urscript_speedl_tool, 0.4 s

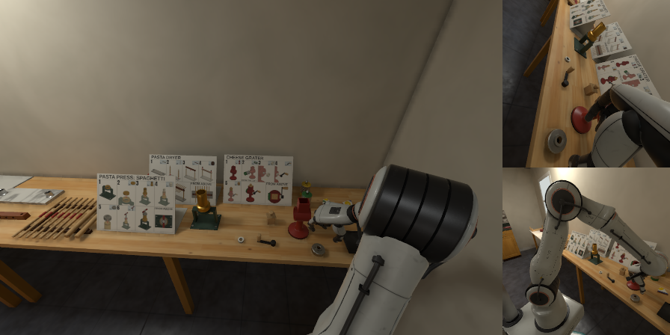R 317 681 550, 13 97 20, -82 -1 57, 50, tips 21 17 176, 22 115 178, 9 62 106, -14 57 94, -31 56 85. Base. Camera 813, 0 53 85, 100 0 0

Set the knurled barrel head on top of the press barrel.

speedl(in_tool([0.020, 0.005, 0.090, 0.00, 0.00, 0.00]), a=5)
rq_move(163)
set_thumb([0.000, 0.002, -0.002])
set_index([0.000, 0.000, 0.000])
set_middle([0.000, 0.000, 0.000])
set_ring([0.000, 0.000, 0.000])
set_little([0.000, 0.000, 0.000])
set_base([0.000, 0.000, 0.000])
